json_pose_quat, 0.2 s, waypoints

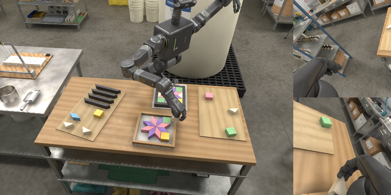R 527 -499 105, 0 0 -100, 99 14 0, 34, tips 14 22 124, 24 70 125, 6 72 125, -10 43 57, -22 41 52. L 265 289 451, 0 0 -100, -100 0 0, 96, tips 15 12 123, 21 -106 124, 4 -106 125, -13 -107 122, -28 -104 102. Base. Camera 1071 -1229 1100, -54 48 -69, 67 74 -1
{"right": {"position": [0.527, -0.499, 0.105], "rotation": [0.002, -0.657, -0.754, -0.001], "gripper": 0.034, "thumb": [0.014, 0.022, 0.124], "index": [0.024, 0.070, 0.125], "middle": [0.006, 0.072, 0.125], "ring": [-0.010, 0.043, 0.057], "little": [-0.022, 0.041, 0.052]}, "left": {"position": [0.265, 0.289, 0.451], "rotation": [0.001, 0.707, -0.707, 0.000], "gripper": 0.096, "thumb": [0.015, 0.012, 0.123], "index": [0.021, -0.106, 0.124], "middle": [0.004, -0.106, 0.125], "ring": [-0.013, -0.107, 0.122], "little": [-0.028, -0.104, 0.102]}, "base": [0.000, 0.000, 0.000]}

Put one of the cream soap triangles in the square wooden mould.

{"right": {"position": [0.525, -0.562, 0.105], "rotation": [0.001, -0.662, -0.749, -0.001], "gripper": 0.019, "thumb": [0.014, 0.029, 0.123], "index": [0.023, 0.068, 0.125], "middle": [0.006, 0.068, 0.124], "ring": [-0.010, 0.042, 0.057], "little": [-0.021, 0.041, 0.053]}}
